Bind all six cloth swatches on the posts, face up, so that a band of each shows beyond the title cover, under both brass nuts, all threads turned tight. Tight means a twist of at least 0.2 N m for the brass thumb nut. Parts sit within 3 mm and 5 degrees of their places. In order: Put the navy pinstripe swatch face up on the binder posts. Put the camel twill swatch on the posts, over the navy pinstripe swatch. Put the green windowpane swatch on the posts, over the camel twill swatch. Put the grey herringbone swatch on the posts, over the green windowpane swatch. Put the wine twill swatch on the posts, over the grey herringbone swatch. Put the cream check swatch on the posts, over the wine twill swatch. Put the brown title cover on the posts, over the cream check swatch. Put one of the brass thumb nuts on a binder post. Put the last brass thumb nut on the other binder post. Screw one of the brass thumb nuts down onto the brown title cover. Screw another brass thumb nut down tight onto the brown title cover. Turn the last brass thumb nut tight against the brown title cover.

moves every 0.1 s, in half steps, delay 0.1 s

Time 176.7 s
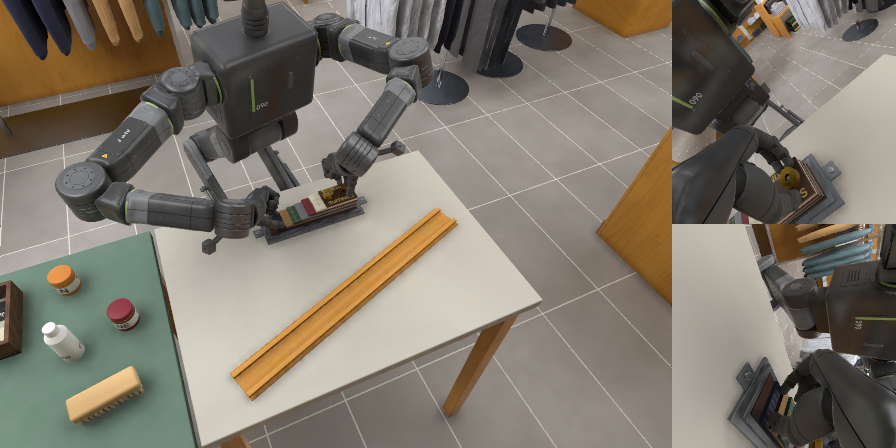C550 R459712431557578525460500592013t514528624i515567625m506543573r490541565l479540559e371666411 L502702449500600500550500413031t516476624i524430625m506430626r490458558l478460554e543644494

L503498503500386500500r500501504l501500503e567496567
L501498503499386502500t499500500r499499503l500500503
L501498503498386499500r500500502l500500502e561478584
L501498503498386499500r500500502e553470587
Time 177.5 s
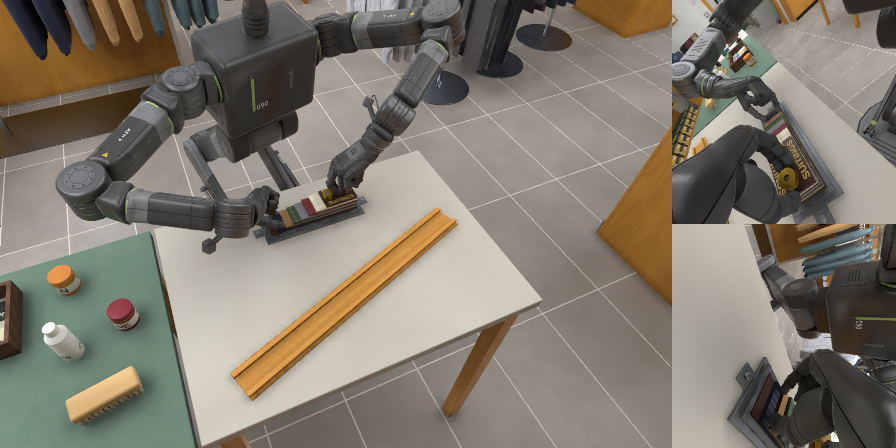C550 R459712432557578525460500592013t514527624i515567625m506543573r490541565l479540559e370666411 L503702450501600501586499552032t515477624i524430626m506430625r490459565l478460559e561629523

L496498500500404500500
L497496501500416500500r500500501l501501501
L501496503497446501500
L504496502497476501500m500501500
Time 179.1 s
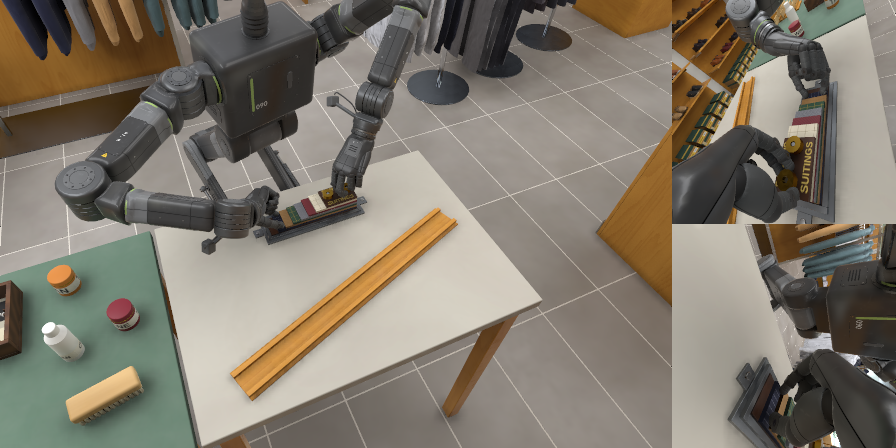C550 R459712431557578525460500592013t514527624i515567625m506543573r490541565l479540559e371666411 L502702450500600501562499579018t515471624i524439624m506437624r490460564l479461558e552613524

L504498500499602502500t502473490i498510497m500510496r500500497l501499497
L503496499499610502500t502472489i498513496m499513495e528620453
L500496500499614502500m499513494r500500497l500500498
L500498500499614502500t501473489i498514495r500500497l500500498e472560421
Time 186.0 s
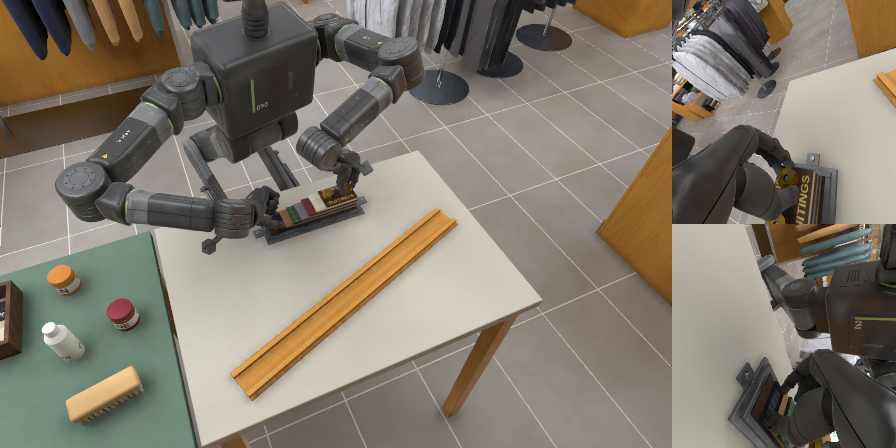C550 R459712431557578525460500592013t514527624i515567625m506543573r490541565l479540559e371666411 L503702449500600500452500413017t516470624i524438625m506437625r490457556l478458551e533640487

hold
L499498502500502500500t500480493i498510497m500509496
L499498502500494500500t500492498i499504499m500504499
L499498502500456500500t500501500i500499500m500499500
L498498504500414500500t500501500
L499498502500390500500t500502500i500499500m500499500e528514516
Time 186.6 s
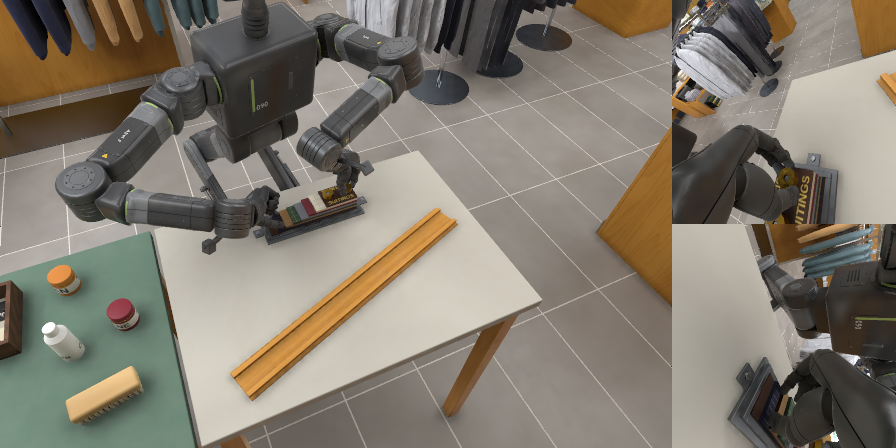C550 R459712431557578525460500592013t514527624i515567625m506543573r490541565l479540559e371666411 L503702449500600500469500405020t515471624i524437626m506435626r490457556l478458551e535642488

L501498503500386500500t500502500i500498500m500498500
L502498501500384500500t500504500i500496500m500496500r500500501
L501498503500386500500t500505500i499494500m500495500r500501502l500500503
L501498503500386500500i500496500r500502506l501502505e564498559
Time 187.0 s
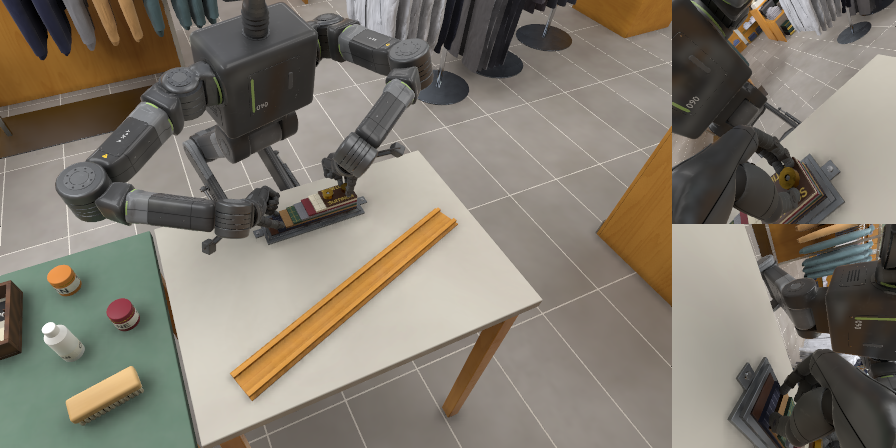C550 R459712431557578525460500592013t514527624i515567625m506543573r490541565l479540559e371666411 L502702449500600501547500412027t515475624i524433626m506432626r490457556l478458551e545645495

L501498503500388500500t500501500r500501504l501503505
L501498503500386500500l501502504e565486579
L501498503498386499500r500502503l500500503e560478585
L503498503498386499500r500502503l500500502e548460587
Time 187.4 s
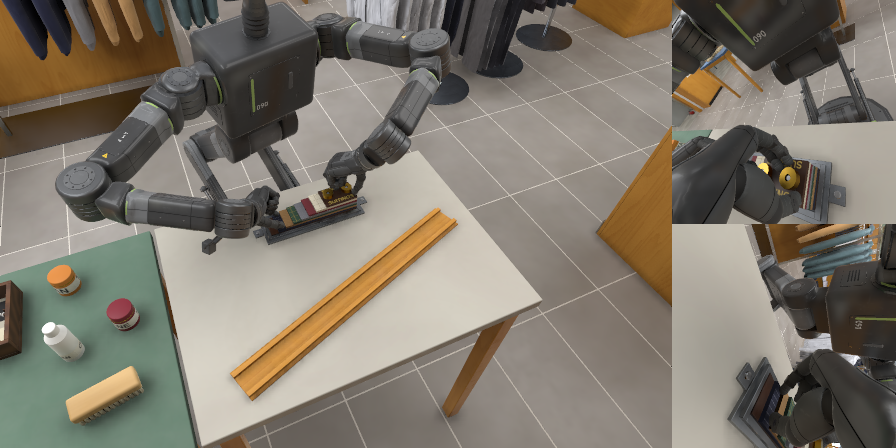C550 R459712431557578525460500592013t514527624i515567625m506543573r490541565l479540559e371666411 L502702449500600501596500472032t515477624i524430626m506429626r490459561l479461557e557642509

L501498503498386499500r500501503l500500502
Re503502499 L501498498498386499500r500500502e516430572
L500502500498390499500e487402553
L499502502498400499500m499499500r500499502e447368528
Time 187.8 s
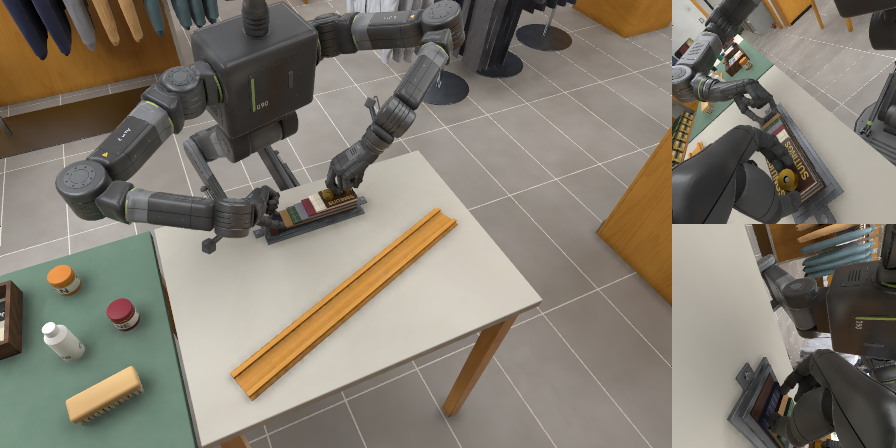C550 R459712432557578525460500592013t514527624i515567625m506543573r490541565l479540559e370666411 L503702450500600501587499549032t515477624i524430626m507430625r490461565l478461559e560628523

L497498503500410500500
L497496503500424500500
L501496503498454499500
hold
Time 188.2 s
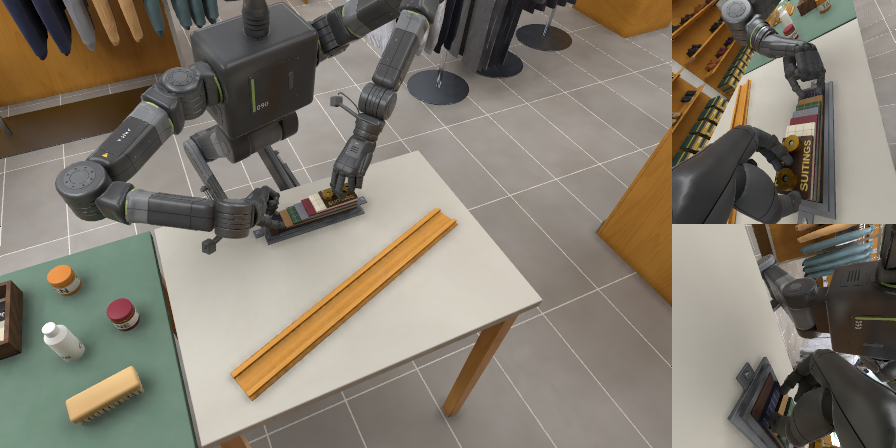C550 R459712431557578525460500592013t514527624i515567625m506543573r490541565l479540559e371666411 L502702450500600501546499589032t515477624i524430626m506430625r490460566l478460559e538600522

hold
hold
Lt500499500i500502500m500501500
Lt500495500i500506500m500506500
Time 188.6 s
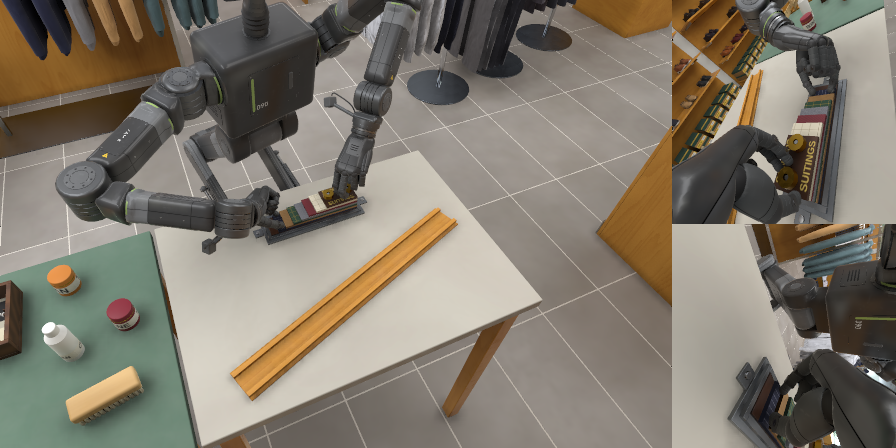C550 R459712431557578525460500592013t514527624i515567625m506543573r490541565l479540559e371666411 L503702450500600500543500590032t515476624i524430626m506430625r490460566l478460559e538600522

L500500500m500510500
Lt500495500i500506500m500505500
Lt500496500i500505500m501500500
L500498504500506500500t500494499i499503499m500502499r500500499e514510504
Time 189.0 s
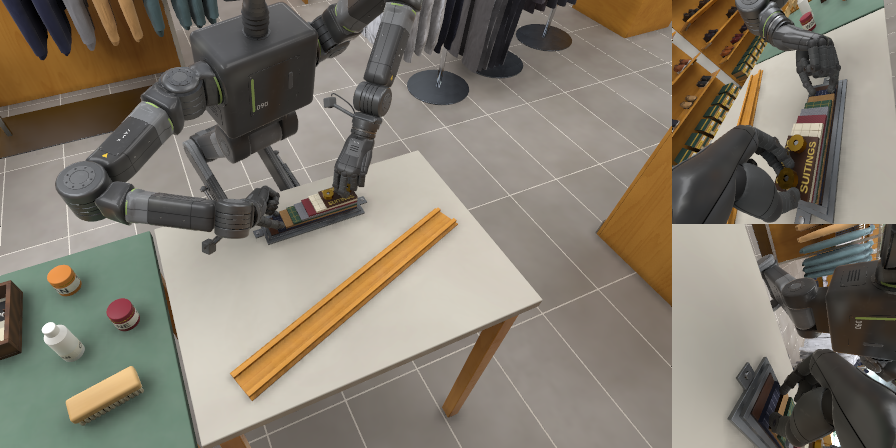C550 R459712431557578525460500592013t514527624i515567625m506543573r490541565l479540559e371666411 L503702449500600500543500590021t515473625i524436626m506436626r490460566l478460559e537600521

L497498503502534501500t501483495i498508497m500508497r500500497l501500498e588574517
L497500501500566500500t502478492i498510496m499512495e640642523
L506498500499586502500r500500497l501500497e630672515
L506498500499596502500t502475491i499510497m499512495r500500497
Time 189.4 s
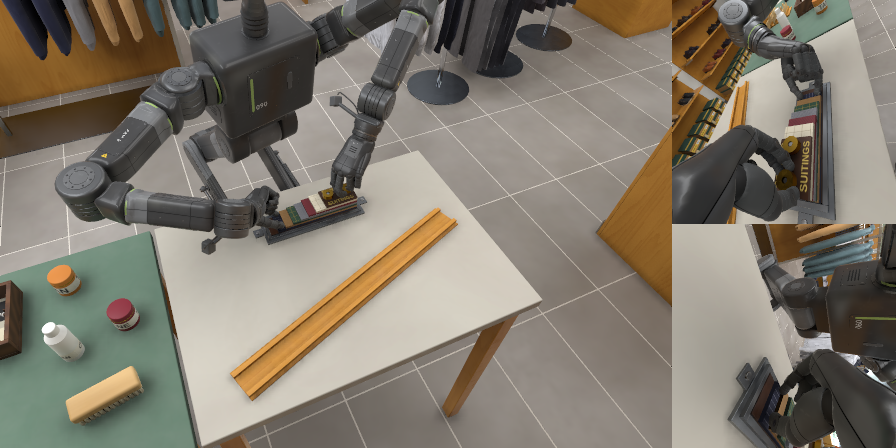C550 R459712431557578525460500592013t514527624i515567625m506543573r490541565l479540559e370666411 L502702450501600501568499574017t516470624i523439625m506437625r490460564l479460557e558622524

L502498501499602502500t501473489i498514495m500515494r500500497l500500498e529616460
L500496500499608502500t500471489i498515495r500500497l500500498
L500498500499612502500r500500497l500500498e474560422
L498498499499616502500t499473489i497514495l500499498e456542413
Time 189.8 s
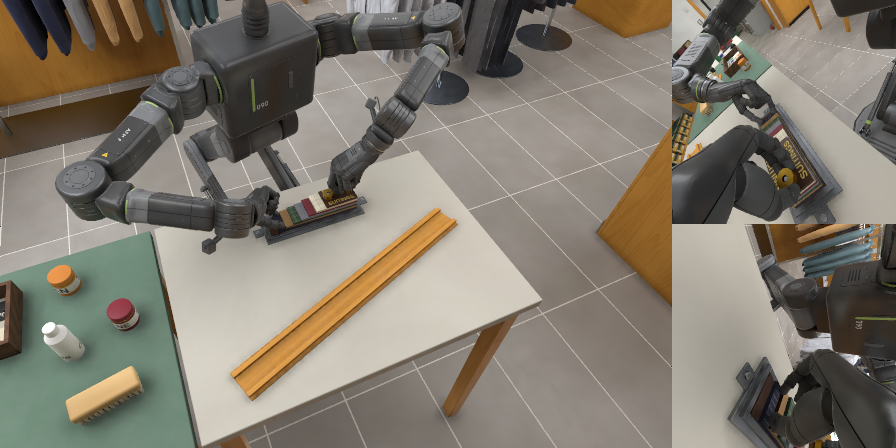C550 R459712431557578525460500592013t514527624i515567625m506543573r490541565l479540559e371666411 L503702450500600500599500510016t518469624i525439625m507437625r490460560l479460555e560642514

L498498499500616500500t499474490i497512496r500499497l500499498
L498498499500616500500t499477491i497510496m499514494l500499498e431512411
L496498500500616500500t499478492i498510497m499513495l500499498
L496498500499616497500t498480493i498509497m499512495r499499499e427494431
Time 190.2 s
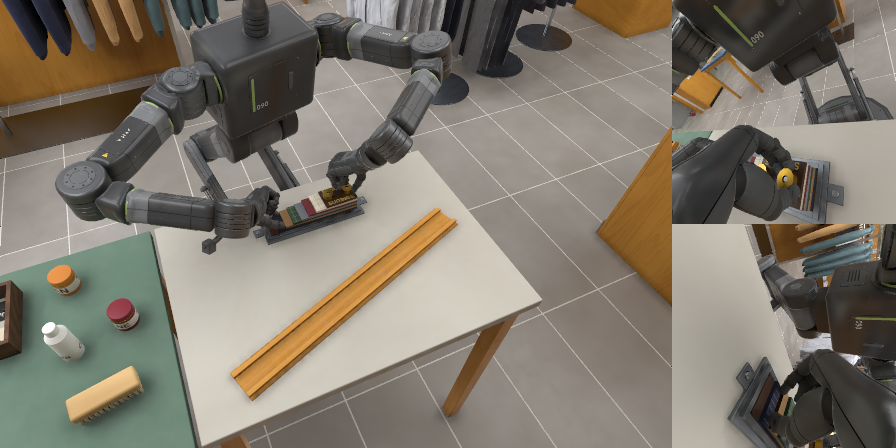C550 R459712431557578525460500592013t514527624i515567625m506543573r490541565l479540559e371666411 L503702450499600500577501436017t517470624i524439625m507437625r490459557l478459552e549646498

L496498500499618497500l500499499e428486440
L496496500501616498500r500499499
L495498502501616498500m499511495r500498499
L495498502498616499500e460482477
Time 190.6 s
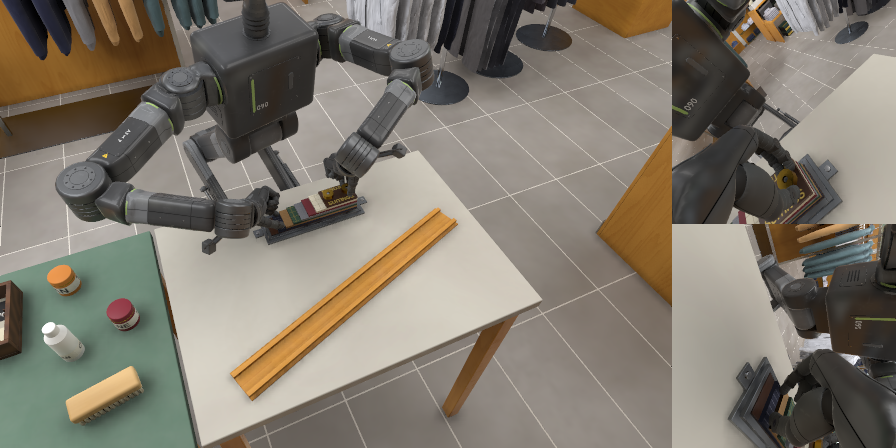C550 R459712431557578525460500592013t514527624i515567625m506543573r490541565l479540559e371666411 L503702450499600501507501400017t517470624i524439625m507437625r490458556l478458551e537644489

L495496502498604499500t498478492m499512495e469470487
L495496502501562498500t498477492i498510497
hold
hold
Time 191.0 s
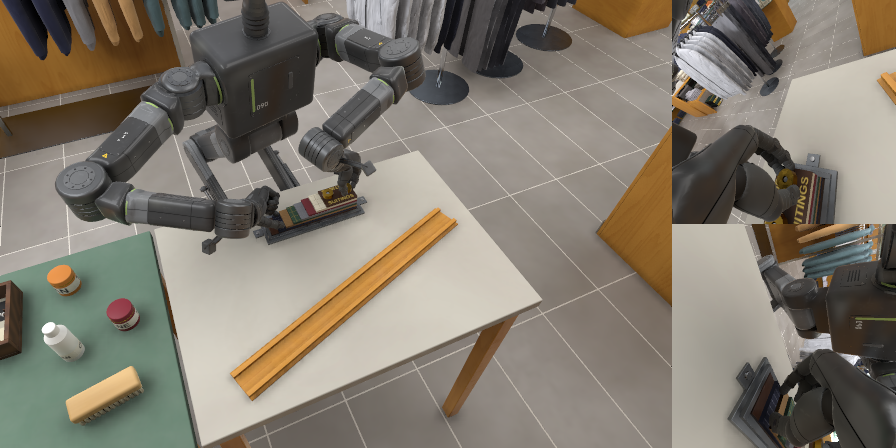C550 R459712431557578525460500592013t514528624i515567625m506543573r490541565l479540559e371666411 L503702449499600501452500412017t517470624i524439625m506437625r490457556l478458551e534641487

Lt498479493i499509497m500511495
L497498503498494499500t499491498i499504499m500505498
L495498502498456499500t500501500i500499500m499500500
L497498503498414499500m500499500e514516504
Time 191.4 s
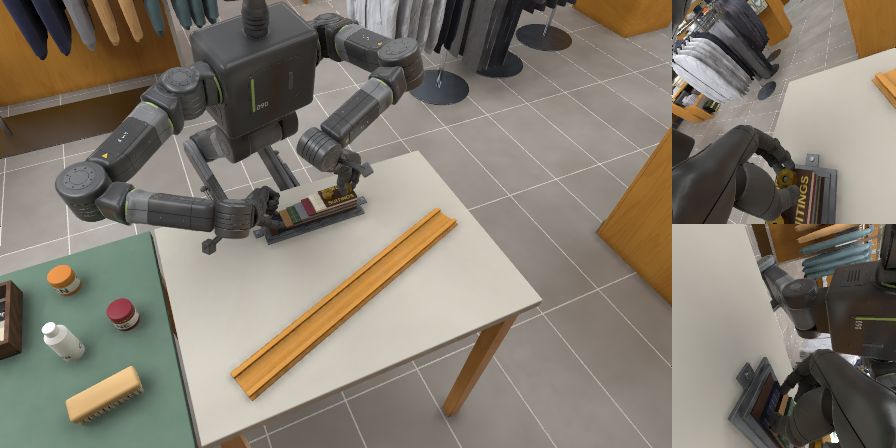C550 R459712431557578525460500592013t514527624i515567625m506543573r490541565l479540559e371666411 L503702450499600501455500411018t516471624i524439625m506437625r490457556l478458551e534642487

L497498503500390500500t500501500i500498500m500498500e524508514
L499498502501386498500t500502500i500498500m500498500
L499498502501384498500t501503500i499497500m500497500
L501498503500386500500t500506500i499493500m500495500r500502504l500502504
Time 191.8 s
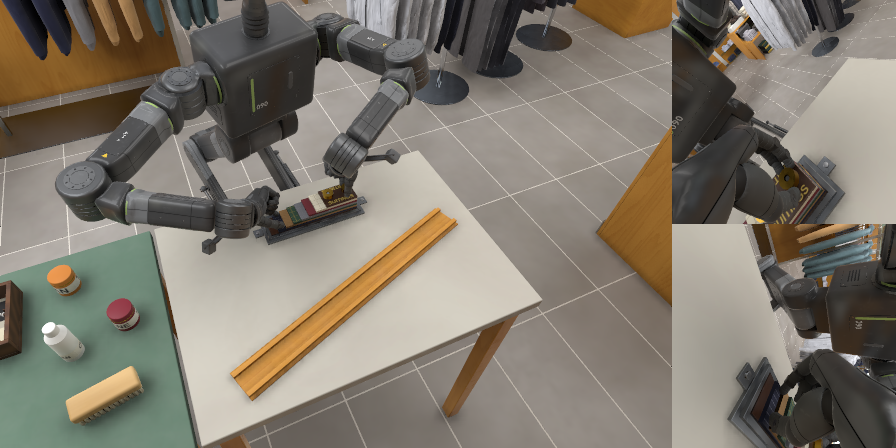C550 R459712431557578525460500592013t514527624i515567625m506543573r490541565l479540559e371666411 L502702450500600501528501404024t516473624i524435626m506434626r490457556l478458551e541644492

L502498501498386499500t499504500i500495500r500501503l500501503e568504561
L501498503498386499500t499502500r500502507l501502506e567492569
L501498503500386500500r500500504l500500503e565484579
L501496503499386502500r500500504l500500503e558474585
